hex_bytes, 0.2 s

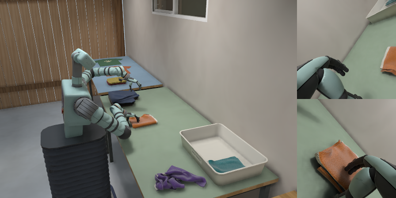R -143 918 1722, 21 97 8, 91 -22 35, 61, tips 12 2 104, 18 76 105, 3 76 105. L -127 717 1931, 15 99 0, -99 15 -2, 59, tips 13 -3 105, 18 -75 106, 4 -75 105. Base. Camera 939, -1 38 92, 100 3 0

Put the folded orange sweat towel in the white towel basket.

8007FD80C8008008003BC80080080080080080080080080080080080080080080041C800800800800800800800800800800800800
